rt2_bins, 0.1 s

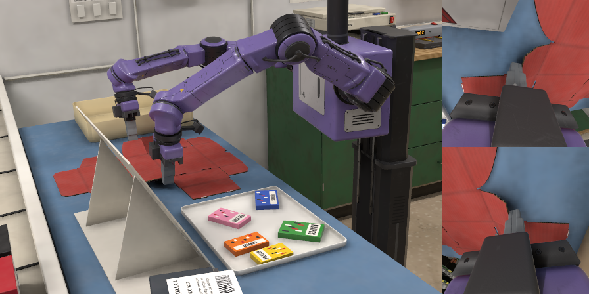R 653 -174 911, -4 25 -97, 16 -95 -25, 0. L 594 170 910, 4 -25 -97, 17 -95 26, 0. Base. Camera 749 1532 1481, -20 -92 -34, -97 23 -5

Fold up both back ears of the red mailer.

0 127 136 134 137 129 128 255 129 120 134 120 127 127 255 128 128 128
